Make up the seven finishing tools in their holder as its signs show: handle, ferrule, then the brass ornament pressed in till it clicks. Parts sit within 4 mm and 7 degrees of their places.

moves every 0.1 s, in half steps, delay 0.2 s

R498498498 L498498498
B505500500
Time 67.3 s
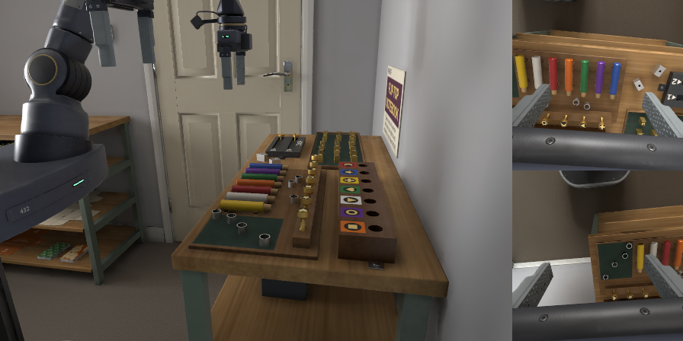C518 R449502403500600500521500598110e383429362 L485520485500600500521500598110e412434495

B518500500
B534500500
B547500500
B552500500
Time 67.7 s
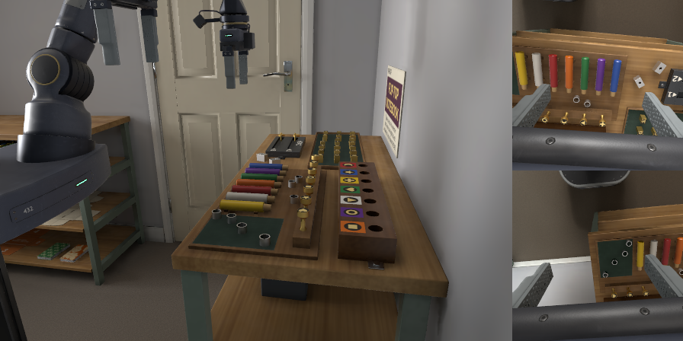C518 R452502402500600500521500598110e386429361 L488519485500600500521500598110e414434495

B548499500
B537499500
B521500500
hold
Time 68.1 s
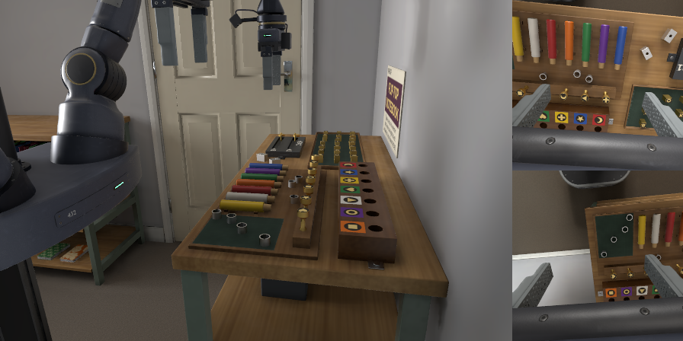C518 R475502397499600500521500598110e406429357 L510520480499600500521500598110e435434490

hold
hold
R503502497
hold
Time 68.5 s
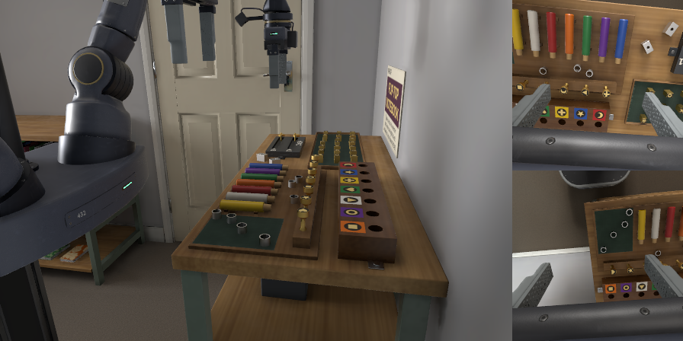C518 R476502397500600500521500598110e411429355 L512519480500600500521500598110e439434489

hold
hold
hold
hold
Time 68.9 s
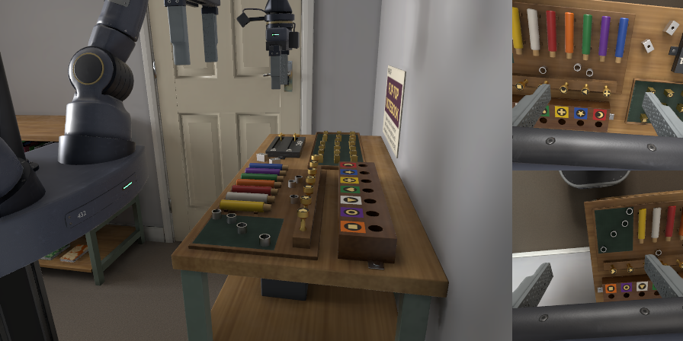C518 R477502396500600500521500598110e411429356 L513520479500600500521500598110e440434489

hold
R498504498 L498504498
R498518498e502518500 L498516498e502518500
R498534498e500536500 L498532500e500536500
R498540498e500544500 L498540500e500546500
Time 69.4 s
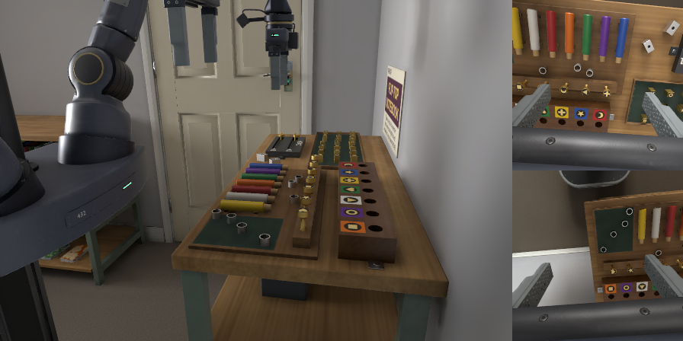C518 R477503396500600500521500598110e411429356 L513521479500600500521500598110e440434489

R498536500e500544500 L498538498e500544500
R498526498e500532500 L498526498e500532500
R498512498 L498510498
hold
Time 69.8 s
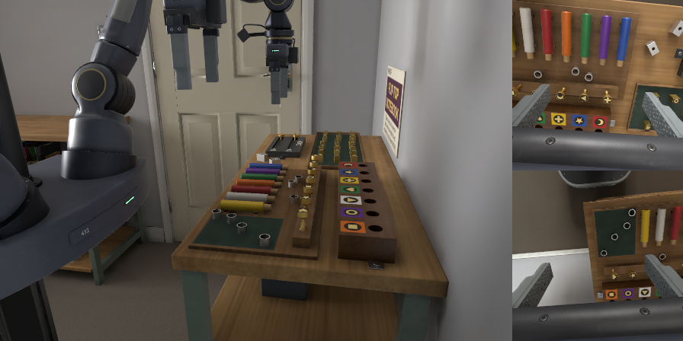C518 R477511396500600500521500598110e411437356 L513529479500600500521500598110e440443489

hold
hold
hold
R492500471 L491520488502500508460
R483498440 L484542475504500518460
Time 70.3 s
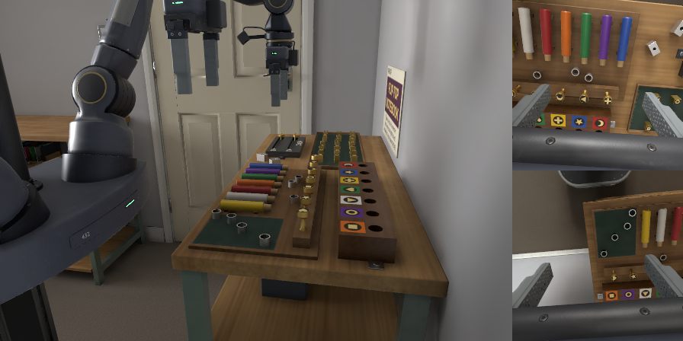C518 R477512396500600500521500598110e411439356 L513530479500600500521500598110e439444489

R479498411 L481552467506500527460
R476500397 L479550468507500533500
R475500393 L477550468508500537460
R475498393 L477550468508500537460
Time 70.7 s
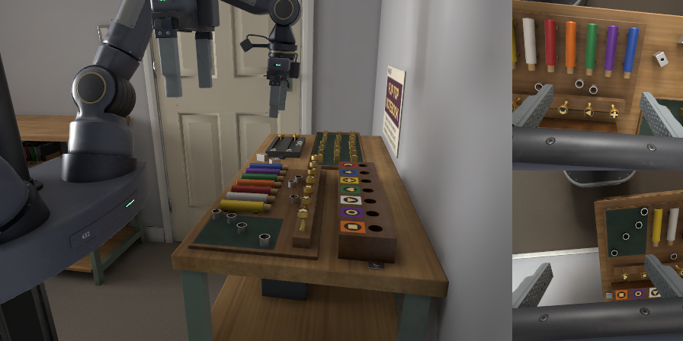C518 R474512385500600500521500598110e406438350 L510537475488599502521500598096e447447487

R474498391 L479552468508500537465
R472500389 L479552470508500537500
R475500393 L480550472508500535500
R475500395 L480552474508500535500
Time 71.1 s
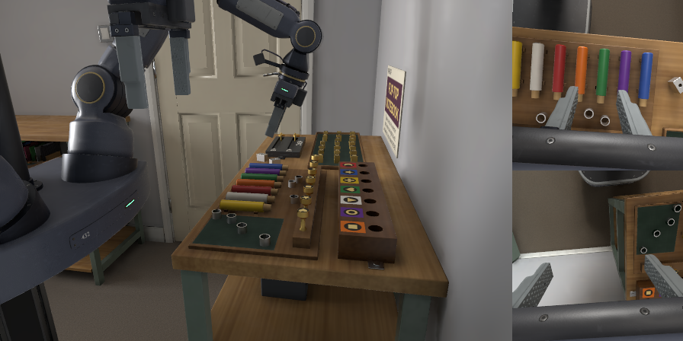C518 R470512362500600500521500598110e395439342 L506548468461592508521500598038e463455481

R479498412 L486552481506500527500
R484498438 L492546490504500518500
R490498465 L493530495
hold
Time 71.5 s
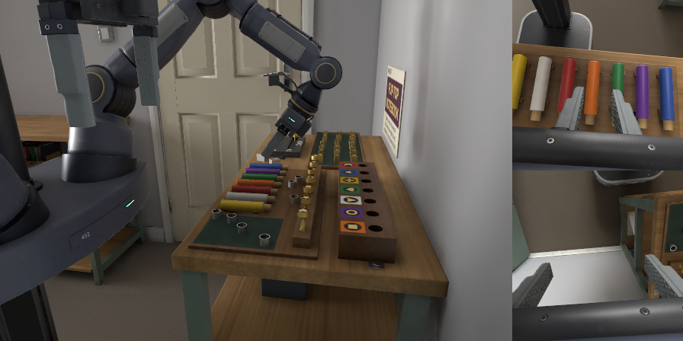C518 R465512341500600501521500598110e388440338 L503559463440579513521500598032e476468474

hold
hold
hold
hold
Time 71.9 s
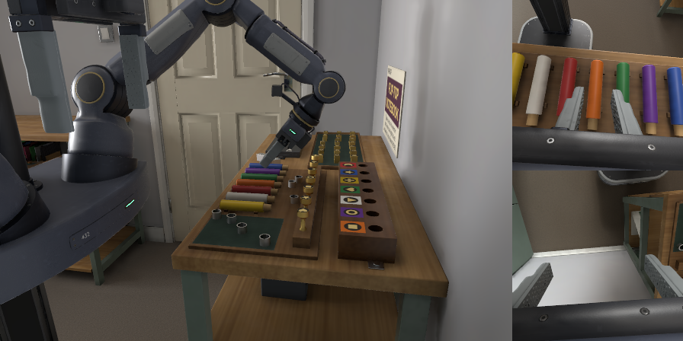C518 R464512336500600500521500598110e387440338 L502563462437577513521500598032e479471473

hold
R497498503
L498498500
hold
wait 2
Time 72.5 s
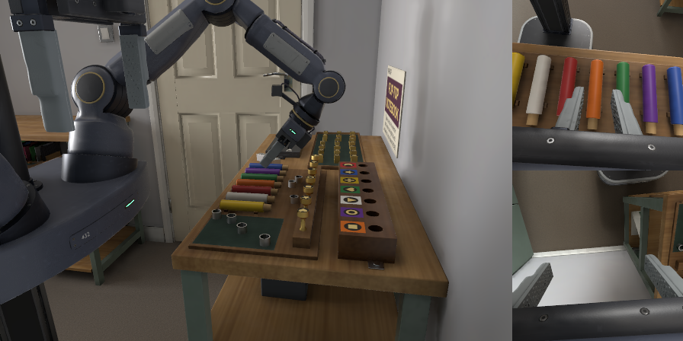C518 R464512337500600500521500598110e386440338 L502563462437577513521500598032e479471473

L494516501
L488536501
L482552502
L482558502
L484548501
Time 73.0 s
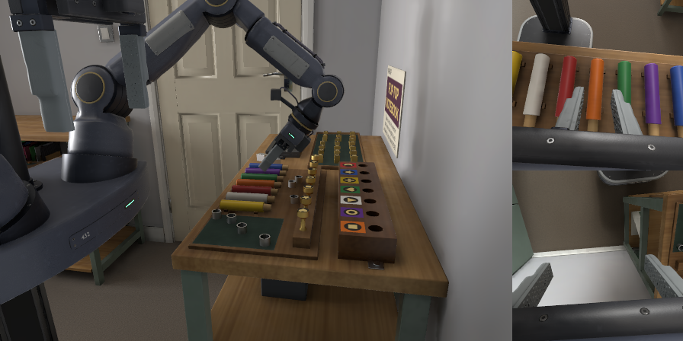C518 R464512337500600500521500598110e386440338 L501567462437577513521500598032e480472473

L488534501500500500478
L494514501
L496504501
hold
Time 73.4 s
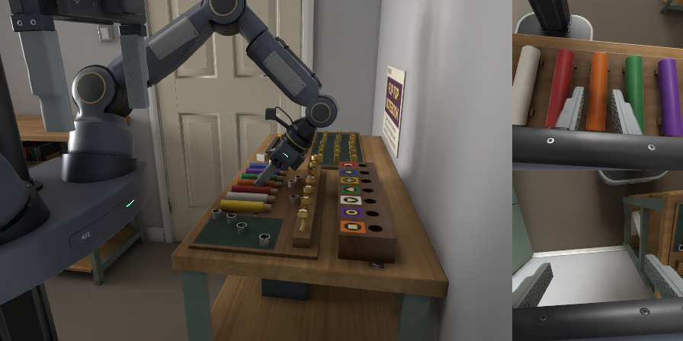C518 R464512337500600500521500598110e386440338 L498577463437577513521500598032e482476473

hold
hold
L500494498
L501470496500502498500
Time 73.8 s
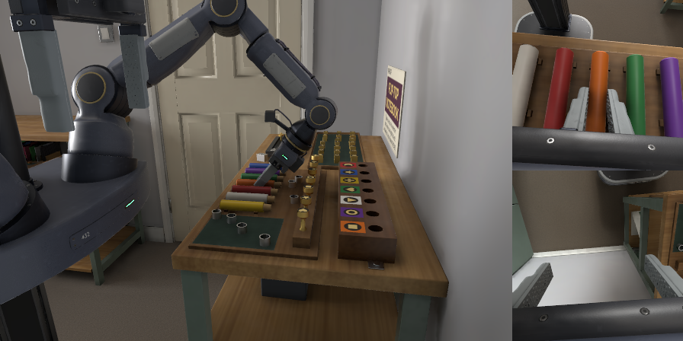C518 R464512337500600500521500598110e386440338 L498578463437577513521500598020e483476473

L508446488494504493500
L523432466486510481500
L539434442474516467500
L546442429469522460500
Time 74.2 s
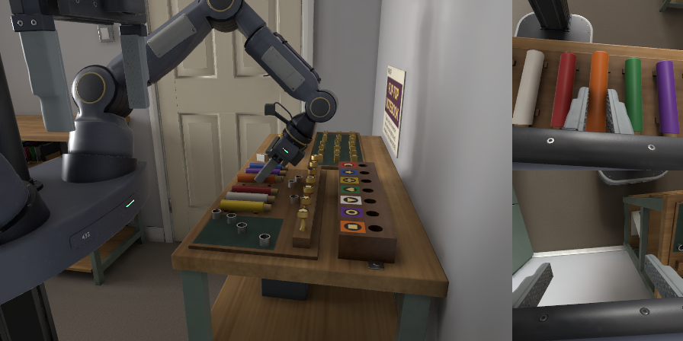C518 R464512337500600500521500598110e386440338 L499572461439578513522501597020e480473473

L551452423466524458500
L555460423468522458500
L556464418468522456500
L556466416466522456500
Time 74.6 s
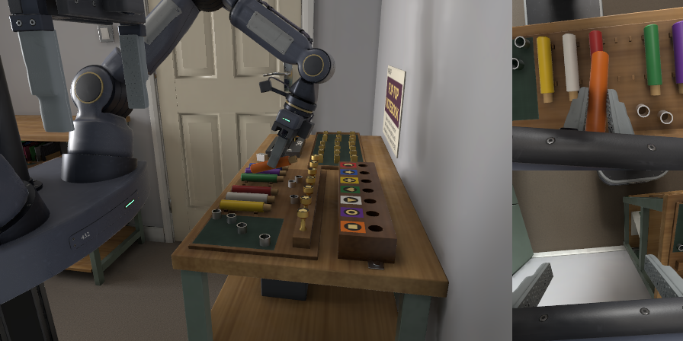C518 R464512337500600500521500598110e386440338 L508560447464593502538513591020e471461474

L556468416466522456500
L557470414466522456500
L557474412466522456500
L555478412466522458500
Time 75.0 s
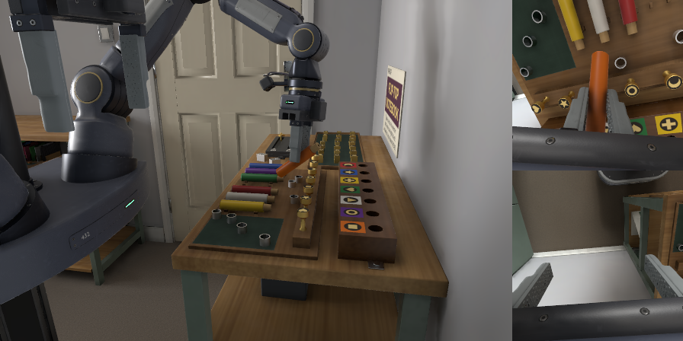C518 R464512337500600500521500598110e387440338 L521553430493598482558518580020e466457476

L555482412468522458500
L557486412468522456500
L556492410466522456500
L554504410466522458500
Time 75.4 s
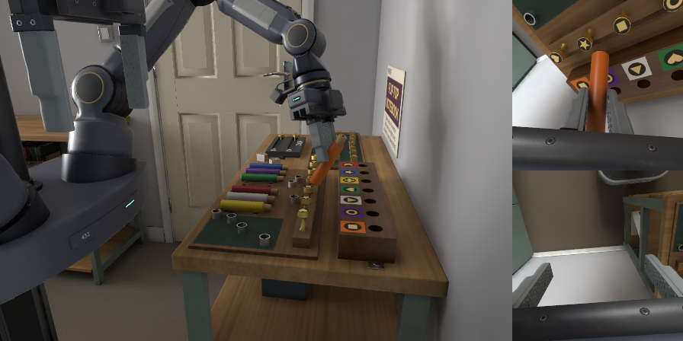C518 R464512337500600500521500598110e387440338 L531548413515591462573516566020e468459478

L550520418469520462500
L534536441480512476500
L516544472491504488500
L506532489497502495500
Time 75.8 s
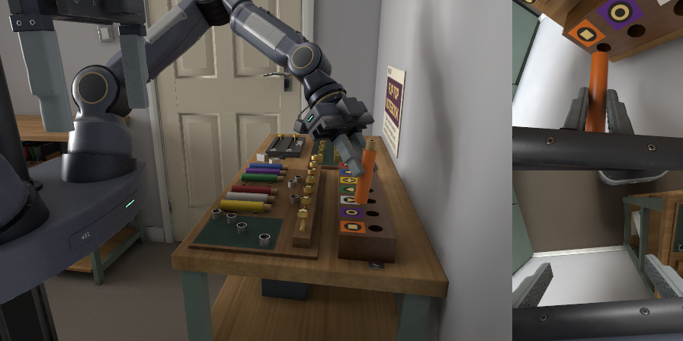C518 R464512337500600500521500598110e386440338 L545549391534569436587503549020e478472481

hold
L498500500
hold
hold
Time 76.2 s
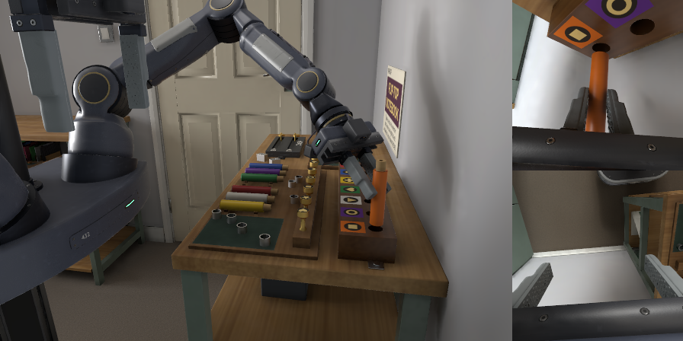C518 R464512337500600500521500598110e386440338 L547555388536564432588500547020e483479481

hold
L499504504
L499510506
L499512504
L498514500
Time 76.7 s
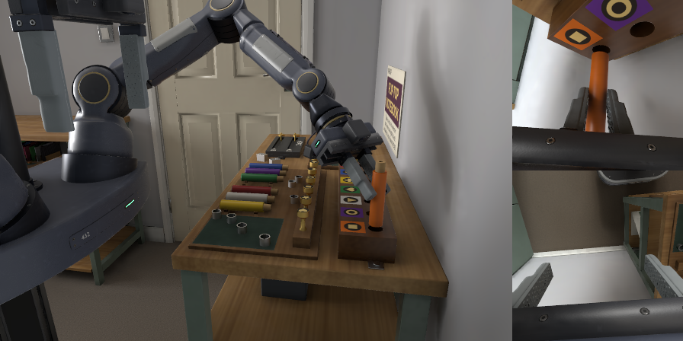C518 R464512337500600500521500598110e386440338 L547556388536564432588500547020e483479481

L498522500
L498530502
L498534502
L498532500
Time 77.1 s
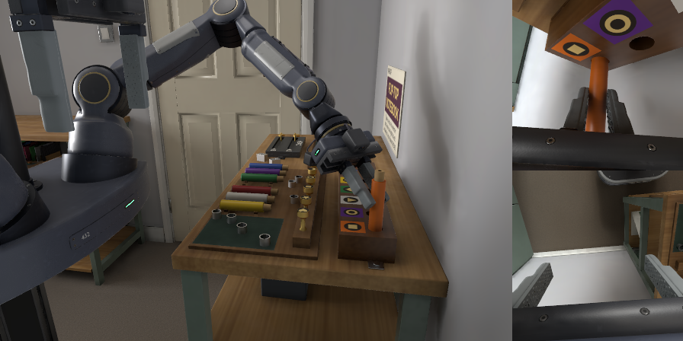C518 R464512337500600500521500598110e386440338 L547560388536564432588500547020e484482481

L498524500
L498516500
hold
hold
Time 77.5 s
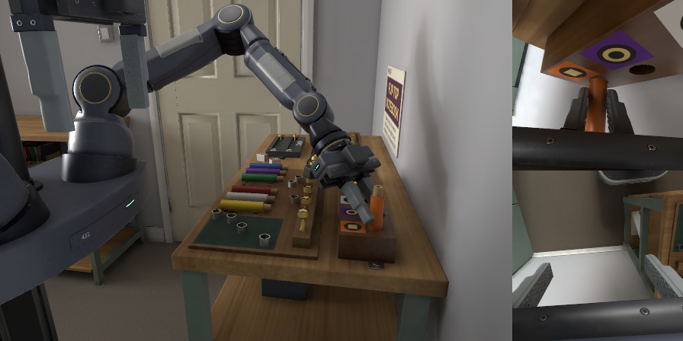C518 R464512337500600500521500598110e386440338 L547566388536564432588500547020e486486481

hold
L498500500500500500512
hold
hold
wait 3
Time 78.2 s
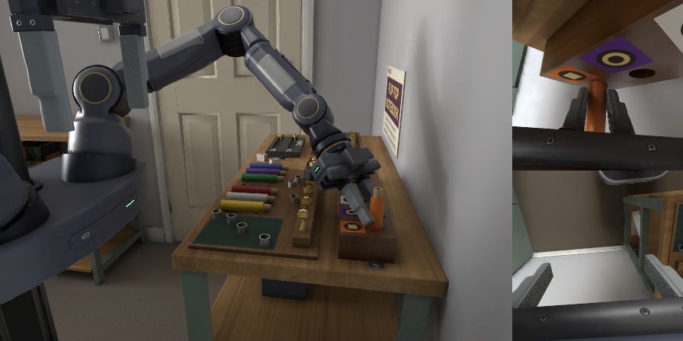C518 R464512337500600500521500598110e386440338 L547567388536564432588500547029e487487481

L492488510
L484474528
L475464553504496507500
L465464575514490519500
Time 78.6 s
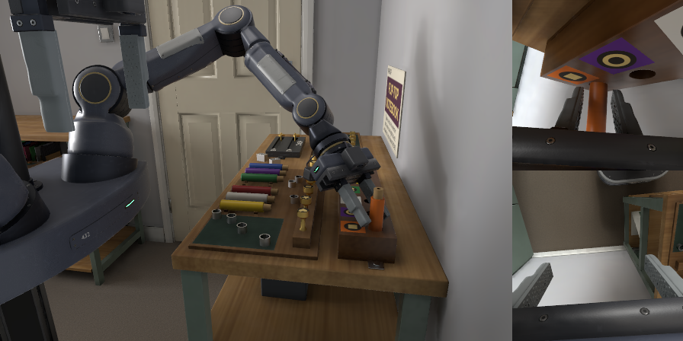C518 R464512337500600500521500598110e386440338 L547567389536564432588500547032e486486482

L460472589523484530500
L460484590526482537500
L461494592529480541500
L463498592531480540500
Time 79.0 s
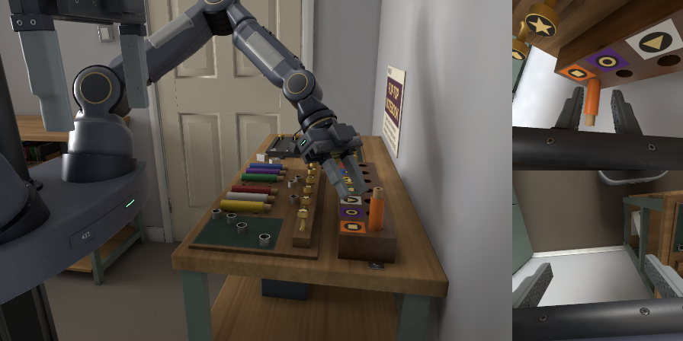C518 R464512337500600500521500598110e386440338 L540560403532574441585506553032e477472485

L461500594533478540500
L461504592531480540500
L459504595531478540500
L459506593531480540500
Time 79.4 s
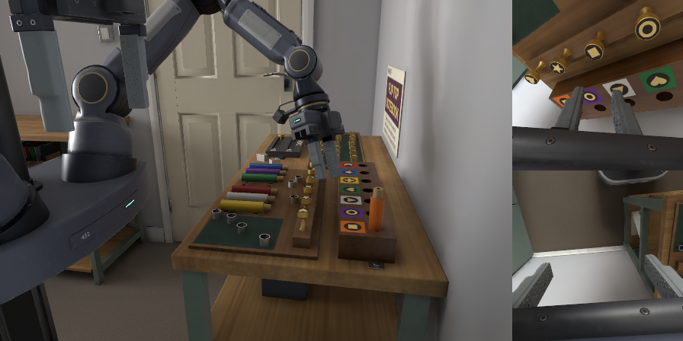C518 R464512337500600500521500598110e387440338 L532559423515591462572516567032e470462482

L459506595534480542500e511510494
L459508595532478542500e517516494
L459508595531478540500e521520493
L459508593531480540500
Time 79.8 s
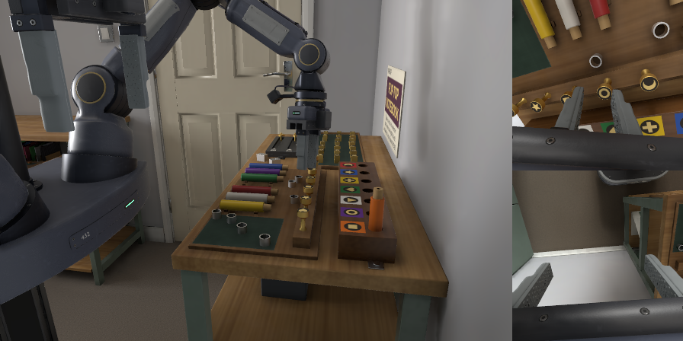C518 R464512337500600500521500598110e387440338 L524560442490598484556518581032e469461480

L460510590531480540500
L458512591532478542500
L460514590531480540500
L460516590528482537500
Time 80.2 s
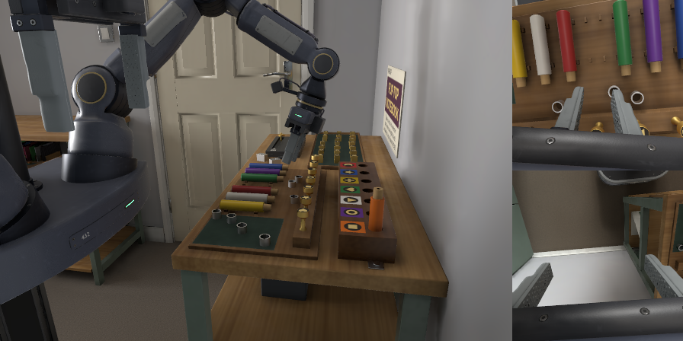C518 R464512337500600500521500598110e386440338 L515562462463593502537513592032e474466479

L466522579522486528500
L478528552511492514500
L487526527505498505500
L494512510
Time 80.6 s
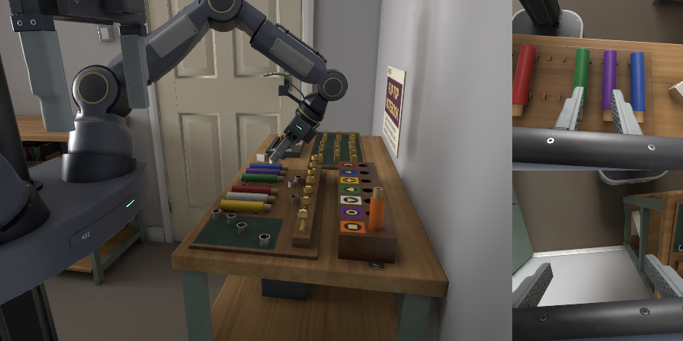C518 R464512337500600500521500598110e386440338 L508566480439578512522501598032e480474480

hold
L498498500
hold
L494510501
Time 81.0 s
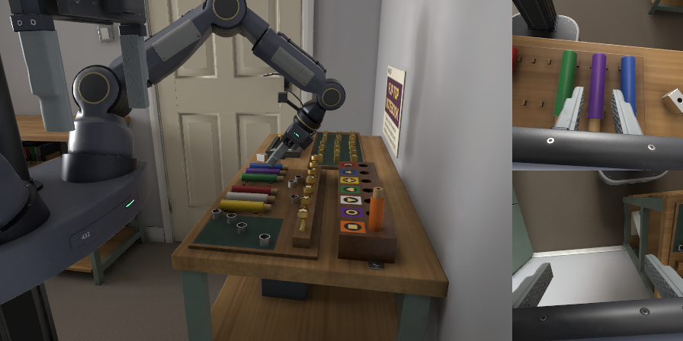C518 R464512337500600500521500598110e386440338 L506570484437576514521500598032e481477480

L486526503
L480536504
L482534502
L488524501500500500478
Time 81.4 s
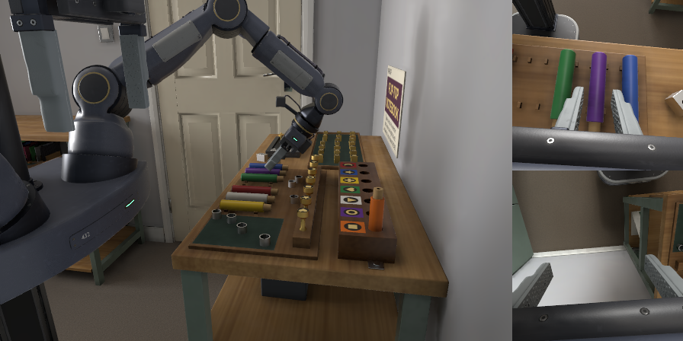C518 R464512337500600500521500598110e386440338 L504573484437576514521500598032e482477481

hold
hold
hold
hold
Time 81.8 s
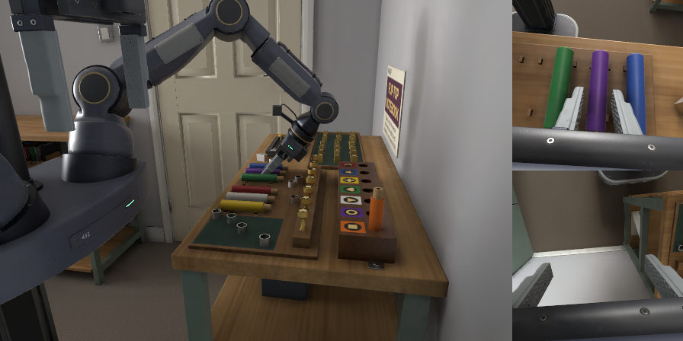C518 R464512337500600500521500598110e386440338 L503578485437576514521500598032e483479481

hold
L500484498498500498500
L503458493497502497500
L515436474491506488500
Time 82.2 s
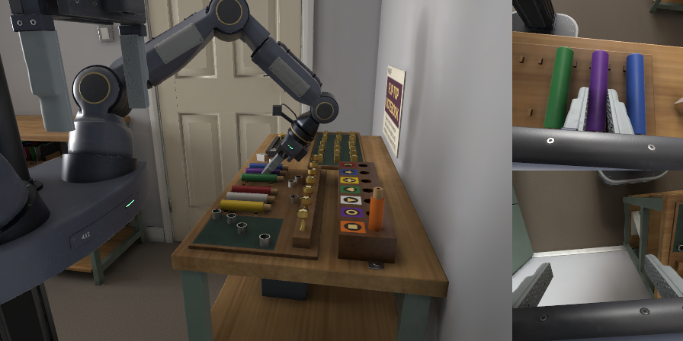C518 R464512337500600500521500598110e386440338 L503578485437576514521500598020e483479481

L529430447480514474500
L542438428472520463500
L549446416468522458500
L552456411466522456500
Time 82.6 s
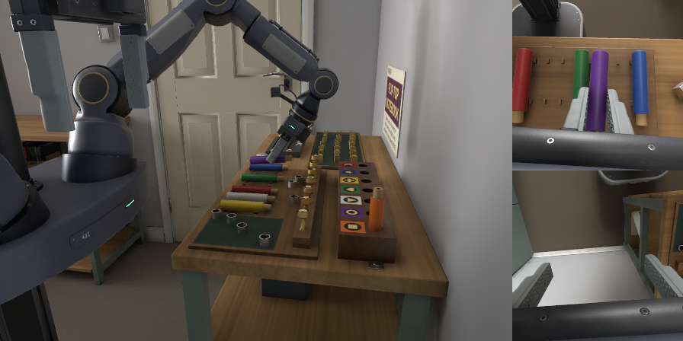C518 R464512337500600500521500598110e386440338 L507565477449585509528506596020e477470481

L554462410466522456500
L552466411466522458500
L555466404466524456500
L553470407466522456500
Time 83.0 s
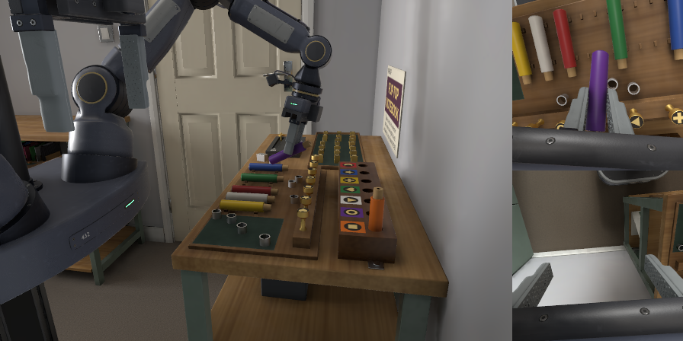C518 R464512337500600500521500598110e387440338 L519556458479597493548517586020e468460482

L553474405466522456500
L555476404466522456500
L553478403468522456500
L553482403466522456500
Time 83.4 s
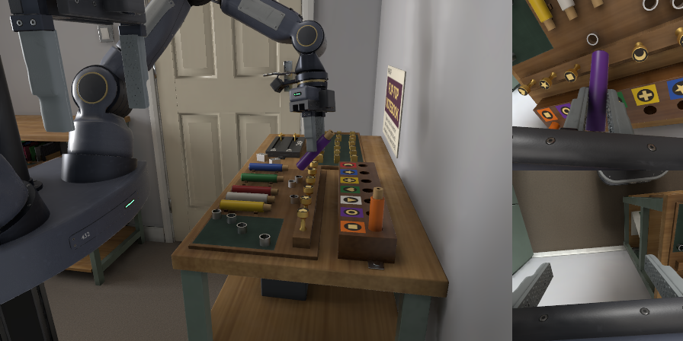C518 R464512337500600500521500598110e387440338 L531550438507595470567518572020e464458485

L554488400466524456500
L553500405468522458500
L551514405469520460500
L540528422475516469500
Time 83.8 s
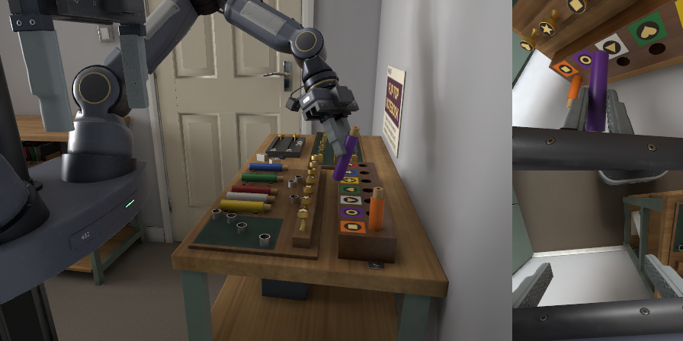C518 R464512337500600500521500598110e387440338 L543547416527580446583509556020e468462487

L523542454486508483500
L508540480494502493500
L503522493
L500504500
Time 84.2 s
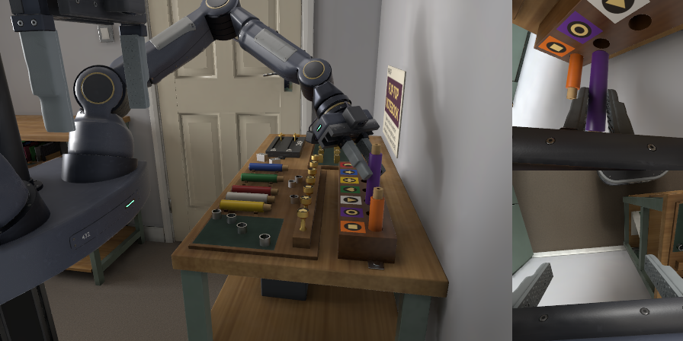C518 R464512337500600500521500598110e386440338 L550554402535565433588500547020e479477490

hold
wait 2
L498504502
L497508503
L497510503498500498500
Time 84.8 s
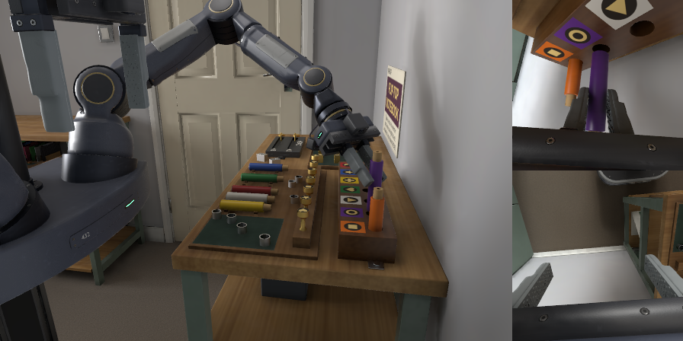C518 R464512337500600500521500598110e386440338 L550555402536565433588500547020e480480490

L498512500
L498522500
L498530500
L498534500
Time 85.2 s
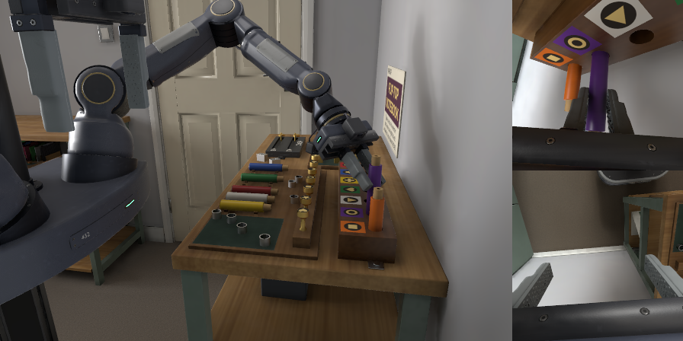C518 R464512337500600500521500598110e386440338 L550558402536564432588500547020e481482491

L498532500
L498524500
L498516500
L498506500
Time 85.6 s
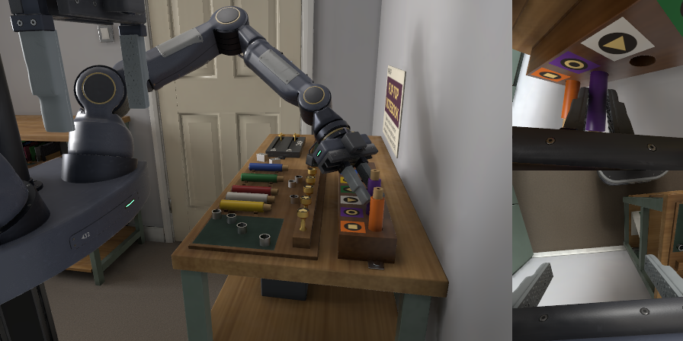C518 R464512337500600500521500598110e386440338 L550565402536564432588500547020e483487492

L498502500
hold
hold
L498498500
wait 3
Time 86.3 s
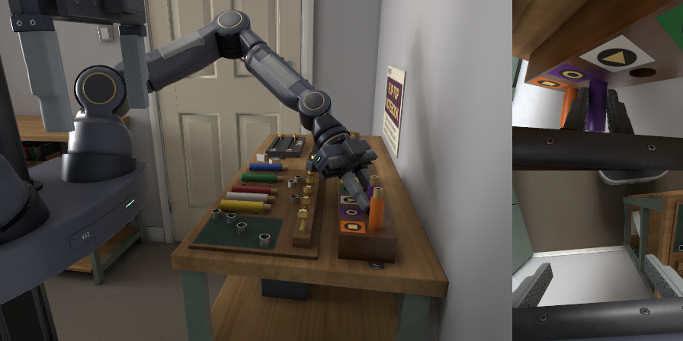C518 R464512337500600500521500598110e387440338 L550567402536564432588500547020e484488492

L498498500500500500512
hold
hold
hold
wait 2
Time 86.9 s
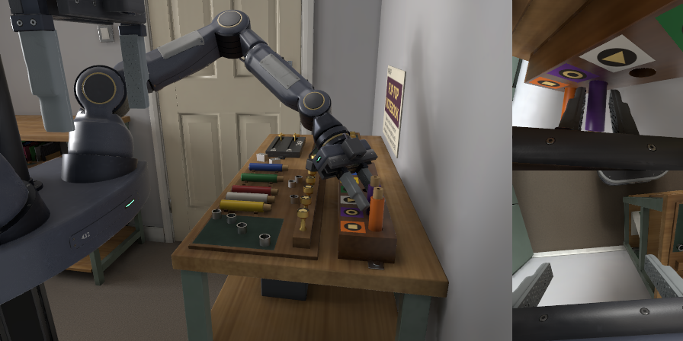C518 R464512337500600500521500598110e386440338 L550567402536564432588500547032e484488492

L495492507
L485478526502500502500
L472470541508496509500
L461474547517488523500
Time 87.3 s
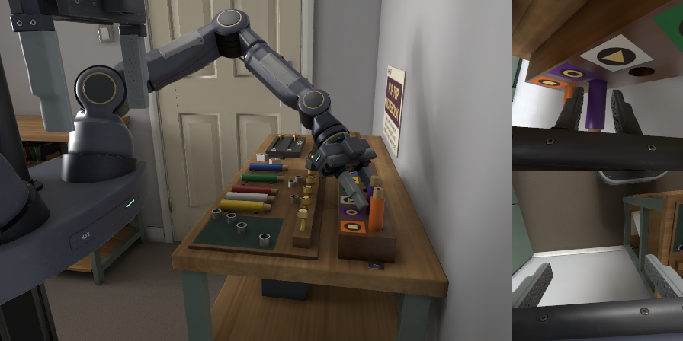C518 R464512337500600500521500598110e386440338 L550566403536564432588500547032e483488492

L453482547526482535500
L450490544531480540500
L448496542534478542500
L446500542534478542500
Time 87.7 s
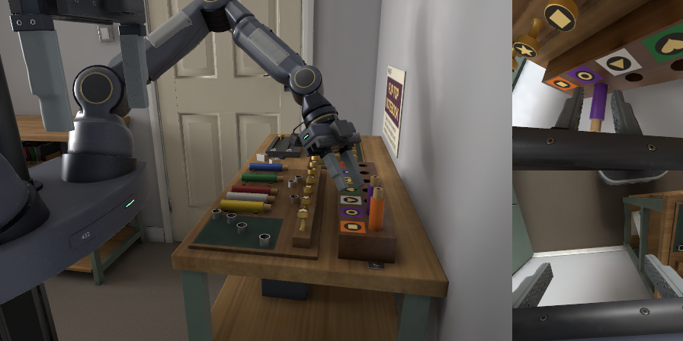C518 R464512337500600500521500598110e386440338 L541561413528578445583509556032e476472488

L445502541532478542500
L443504539532478544500
L441504537534478542500
L440504535534478542500
